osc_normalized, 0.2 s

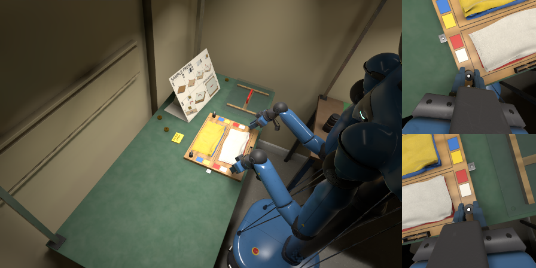R 464 -258 42, 48 4 -87, 9 -100 0, 21. L 406 81 48, 39 -13 -91, -34 -94 -1, 21. Base. Camera 262 783 1069, 30 -58 -75, -83 -55 9

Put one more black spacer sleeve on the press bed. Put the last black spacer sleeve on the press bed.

[-0.004, 0.000, -0.013, 0.007, 0.000, 0.000, 0.99, 0.005, 0.001, -0.001, 0.001, 0.015, -0.014, 1.00, 0.000, 0.000, 0.000]
